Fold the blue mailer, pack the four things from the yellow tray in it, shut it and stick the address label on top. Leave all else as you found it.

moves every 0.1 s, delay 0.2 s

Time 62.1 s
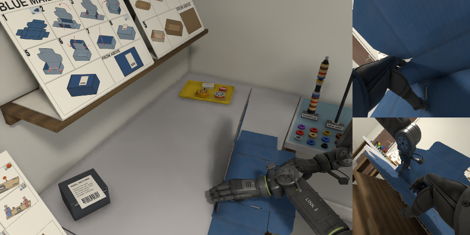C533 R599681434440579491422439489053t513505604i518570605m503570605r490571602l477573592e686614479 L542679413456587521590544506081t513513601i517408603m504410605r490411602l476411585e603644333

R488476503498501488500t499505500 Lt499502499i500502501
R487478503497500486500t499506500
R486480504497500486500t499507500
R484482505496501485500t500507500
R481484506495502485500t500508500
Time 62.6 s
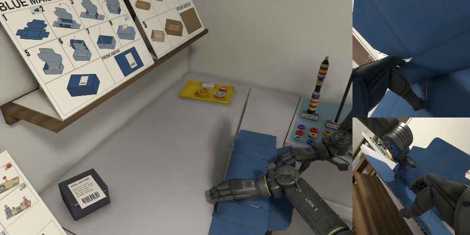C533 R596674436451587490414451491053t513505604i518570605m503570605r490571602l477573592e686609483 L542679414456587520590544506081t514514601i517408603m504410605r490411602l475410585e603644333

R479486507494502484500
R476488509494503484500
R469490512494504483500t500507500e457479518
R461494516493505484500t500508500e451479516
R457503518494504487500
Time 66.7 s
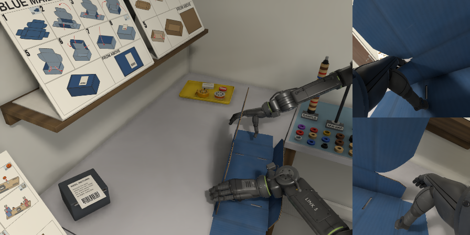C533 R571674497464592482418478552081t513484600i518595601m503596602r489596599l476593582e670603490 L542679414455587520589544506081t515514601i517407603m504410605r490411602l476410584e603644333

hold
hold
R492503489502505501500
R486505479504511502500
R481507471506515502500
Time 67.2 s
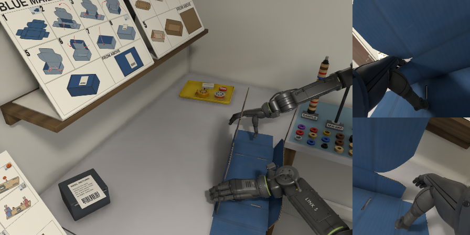C533 R570674497464592483418478554081t513484600i518595601m503596602r489596599l476593582e670604489 L542679414455587520589544506081t515514601i517407603m504410605r490411602l476410584e603644333

R481507469508518503500
R485506469511518504500
R490506470513518505500
R494504471516517506500
R497505472516516505500e494533462
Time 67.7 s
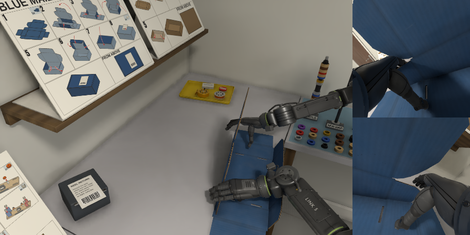C533 R564676486458591501432468566081t513484600i518595601m503596602r489596599l476593582e669621477 L542679414456587520589544506081t515514601i517407603m504410605r490411602l476410584e603644333

R498510479512512504500
R498514487
R498514493
hold
Rt500499500i501501500
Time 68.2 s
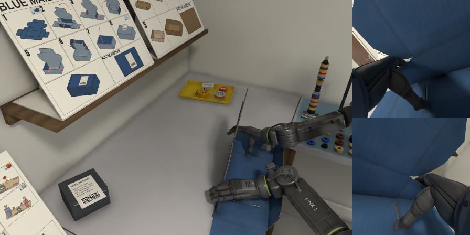C533 R563679480455587520445456571081t513484600i517595601m503596602r489597598l476594581e667630466 L542679414456587520589544506081t515514601i518407603m504410605r490411602l476410584e603644333

Rt500498500r500498501
hold
Rt500496499i501500500l501499500
L499510500t497503499i500503501r500499500l501502501
R497508499t501495498i502500500r501497501 L499503500t497504499i500501500m500498499r500497499l501500500
R497509499l501499500 L499496500t497505498i500496498m500495497r500494497l501499499
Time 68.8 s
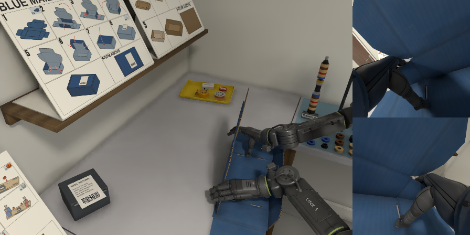C533 R564679479456588519445456571081t512486601i517595601m503596602r489597598l476594581e667630466 L542679414455587520589544506081t515513601i518407603m504410605r490411602l476410584e603644333

Rt501495498l501499500 L498494501t496506498i500494496m500493496r500493495l500494496
Rt501495498l501498500 L499495501t496505498i500492495r500494496l500496497
Rl501498500 Lt500502499i500492495l500496497
Ri499500500l501498500 L500499500i501493494l500497497
Rl501498500 Li501494494
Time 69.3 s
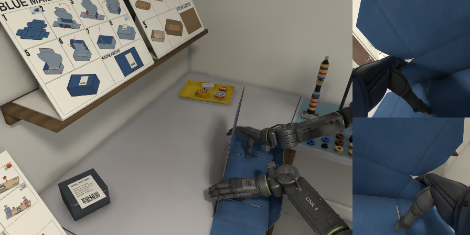C533 R563679479456588520444457571081t512484600i519595601m503596602r490596599l476594582e667630466 L542678414455587520589545505081t512519599i517404601m504403601r490403598l477408583e603644333

Rt502496499l501499499 Li501496495
Rl501500499 Li501499497l499498498
Rl501500498
Rl500501498 Li501500500l498498498
Rl500503496 L502500495501502498500t500494503i500499501m500506503r500506503l499506504
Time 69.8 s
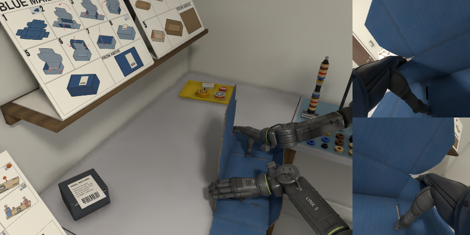C533 R563679480457588519444457571081t512484600i518595601m503596602r490597598l476594582e667630466 L542678414455587520589545505081t513519599i518400596m504402601r490401597l478406581e603644333

Rr500497501l500502497 L508500486503505495500t500489505i500505505m500512504r500511505
Rt503495497l500500501 L513499476506508492500t500490505i500507506m500512504r500512504
Rr500497502l500498503 L517500469507510490500t500493503i500509506m500510502r500510502l499501501e501493449
Rt504494497 L523498474506511489500t500493502i500512505m500507501r500507501e501492452
Rt503495498r501500500l500498502 L531495485504510488500t500499500i500504501m500501500r500501500l499501501e503493465
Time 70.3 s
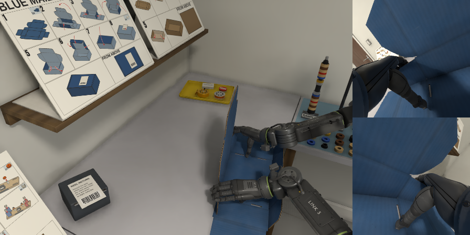C533 R563679479457588519444457571081t511484600i518595601m503596602r489596599l476596579e667630466 L545678409461588525592540502081t513510603i517405601m504414605r490412602l478413586e604643324

Rt501500500i500497501m500498500 L535493501501510488500t500488502i499507501m500502500r500502500l500501501
Rt500510503i500493502m500496500r500499500 L534492516500509489500t501473502i500513503m500506501r500503500
Rt501519505i499489503m500494501 L526493528499509490500t501462499i500520504m500510500r500504501l500502501
Rt502516505i500493503m500496501 L517494537499509490500t501470497i500518503r500499500l500502501
Rt503512504i500498501m500499501 L508497542499510491500t502475491i501525501m500521498r500505500l500502501
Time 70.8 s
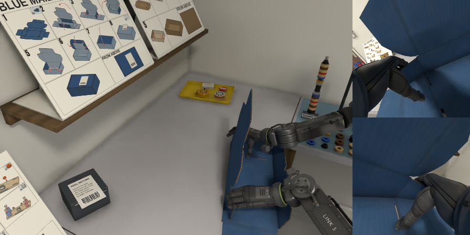C533 R563680478457589518443458571081t511485600i518590602m503593602r490595599l476594581e667630466 L556675407478592533596526491059t513489607i516415605m504420606r490419602l477414587e606642317

Ri500500502m500495503r500498501l500495504 L500499544499511494500t499520499i502510499m500507499r500510500l500511504
Rt505498500m500496502r500497501l500490507 L493500543499511497500t498532502i504503499m501498500r500504500l500505502
Rr501497501 L486501538499511499500t498536503i505492499m501487500r500495500l499498499e473501527
Rt504493499i501495502l501498501 L485501529499509499500i506489500l499494498
Rt503492499m500501500r501499500l502498501 L489501519i505491500l499494498
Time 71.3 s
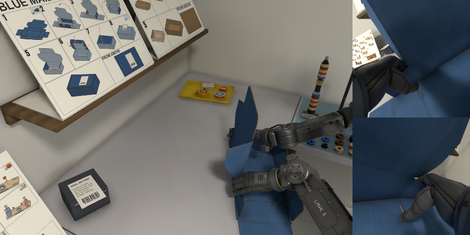C533 R563680480456588520444456571079t509498604i516592603m503587605r489600596l475590584e667631466 L558674420490593535596518480048t513489605i514429605m503428605r490425602l478426592e601644327

Rt503491498i502495502 L499491509497508500500i505494499
Rt502491498r500499500l504497502 L511474499496512501500l500498499
Rt503490498m500501500l504497502 L515466494496514501500i503499500
Rr500499500 L513471494
Rr499500500 Li501502501
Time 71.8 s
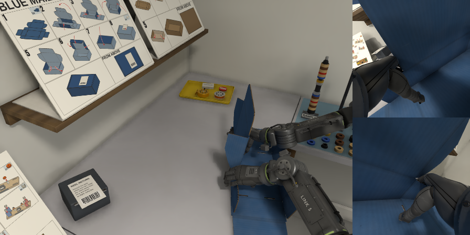C533 R563679480456588519445457571081t510497603i515593602m503587605r490602595l473592583e667630466 L556671424494593537594518471072t512502605i519416604m504419605r490419602l477419590e595643326

Rr499501500 Li500503501
Li500503501
Li500503501
Rt503493498r500499500 Li500504501
L509497504498498503500t500506499i500498501m500493500r500493500l499494497
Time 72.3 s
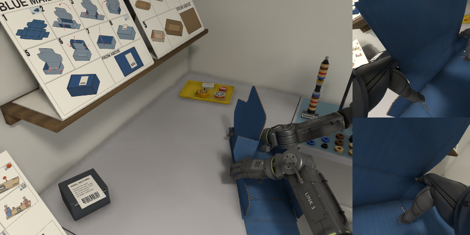C533 R563679479456587520445456571081t509494603i517591603m503588605r490603594l475592583e667631466 L559665422496593535592517464072t512502605i519417605m504419605r490419602l477420590e594643324

L525492509496493507500t500512496i500488496m500488498r500488498l499488493
Ri500498501 L541486514493489511500t500513495i500484494m500487497r500487496
Rt504493499r500501500 L552482518492485514500i500486493e560504541
L552481512493489515500i500491495e562500530
L546483498496496514500l500498498e559496504
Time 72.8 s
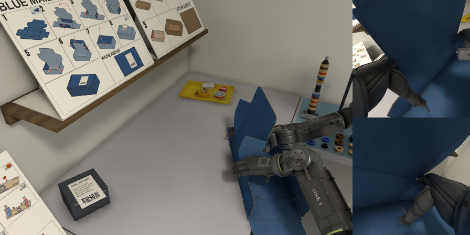C533 R563679479456587520444456570081t505494602i517593603m503588605r490603594l476590584e667630466 L566663424488594531593522470081t512514601i518405601m504407603r490406600l477411585e604644331

L538485482499504513500e549492476
L534488472501509513500i501501501e535490457
L532492467503512513500i501503502
R498509498501501500500 L532497466504513513500i501505503
L532502465505513513500i501506503
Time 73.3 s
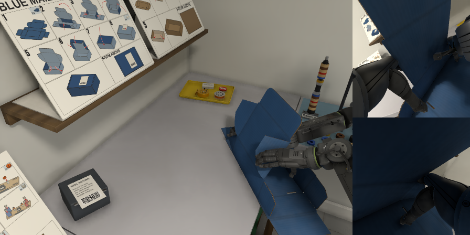C533 R563679479455587519444456570081t506494603i517592603m504589605r491605593l476590585e667630466 L582656420471591529588537470081t512517600i517398597m504405602r490404599l477411585e622642324

L533505465505513512500i502507503
L527513471505513512500i502506503
L517526481505512511500i500502501
L507538491506511510500i499500500
L500546497506511509500
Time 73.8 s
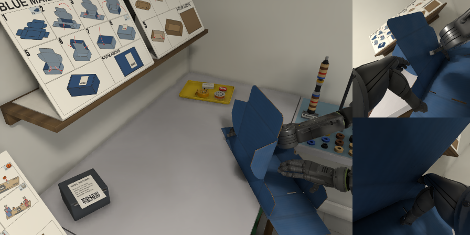C533 R563679479456588520444456570081t505493602i517592603m504589605r491605593l476590585e667630466 L594657408462583541574554460081t512517600i518406601m504405602r490404599l477411585e619636304

L489539498505509507500
L474522496503506505500i500499500
L459505500e469500497
L452496508
L454493520499500499500
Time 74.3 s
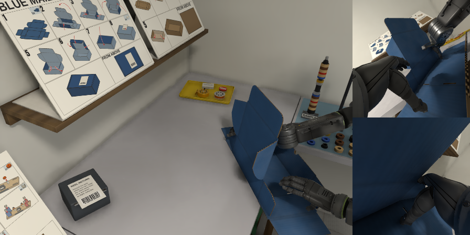C533 R563679479456588520444456570081t505493602i517592603m504589605r491605593l476590585e667630466 L591670407458575551562564456081t512517600i517405601m504405602r490404599l477410584e608636301

L461494532498500497500
L470497542495499493500
L480501549492500488500e493517547
L491505554488501483500l499498498e494517556
L504508554486502480500i507499500e493514559
